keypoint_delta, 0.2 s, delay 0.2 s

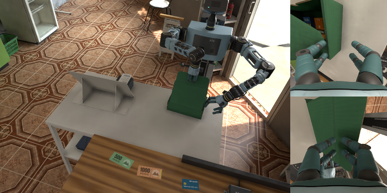R 329 923 1153, 7 98 19, 36 -20 91, 12, tips 19 -14 131, 19 14 131, -19 14 131, -19 -14 131. L 465 1087 1056, -49 85 20, 79 53 -31, 60, tips 18 39 131, 19 -38 131, -19 -38 131, -19 37 131. Base. Camera 2022, 1 68 73, 100 -2 0

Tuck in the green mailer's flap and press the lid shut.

R501503504499500496503498504t500500500i500500500m500500500r500500500 L497511501504502498497497502t500501500i500500500m500500500r500500500 B500500500
